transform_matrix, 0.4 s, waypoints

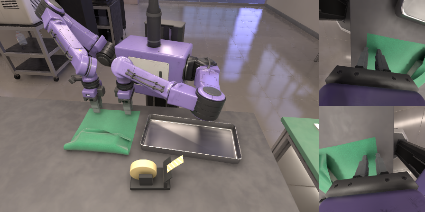R 323 -171 27, -1 0 -100, -97 -24 1, 24. L 286 -35 27, 0 0 -100, 97 24 0, 24. Base. Camera 817 289 566, -72 -24 -65, -33 94 1
right matrix: 0.237 -0.972 -0.005 0.323 -0.972 -0.237 0.000 -0.171 -0.001 0.005 -1.000 0.027; gripper: 0.024
left matrix: -0.243 0.970 0.003 0.286 0.970 0.243 0.005 -0.035 0.004 0.004 -1.000 0.027; gripper: 0.024
base: 0.000 0.000 0.000

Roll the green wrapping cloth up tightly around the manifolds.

right matrix: 0.236 -0.972 -0.006 0.322 -0.972 -0.237 0.001 -0.171 -0.002 0.005 -1.000 0.011
left matrix: -0.243 0.970 0.003 0.285 0.970 0.243 0.006 -0.035 0.005 0.004 -1.000 0.011
base: 0.000 0.000 -0.001
